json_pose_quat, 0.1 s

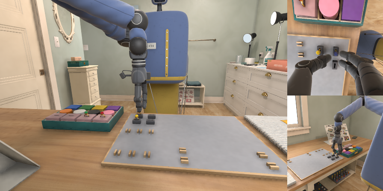R 577 -62 831, 0 1 -100, -100 -2 0, 21, tips 0 -23 176, 15 22 178, -15 21 178. Base. Camera 1246 64 1059, -95 -15 -26, -15 99 -2
{"arm": {"position": [0.577, -0.062, 0.831], "rotation": [0.001, -0.715, 0.699, 0.003], "gripper": 0.021, "thumb": [0.000, -0.023, 0.176], "index": [0.015, 0.022, 0.178], "middle": [-0.015, 0.021, 0.178]}, "base": [0.000, 0.000, 0.000]}

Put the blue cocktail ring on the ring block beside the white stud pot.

{"arm": {"position": [0.577, -0.063, 0.815], "rotation": [0.002, -0.719, 0.695, -0.003], "gripper": 0.022, "index": [0.015, 0.021, 0.178]}}
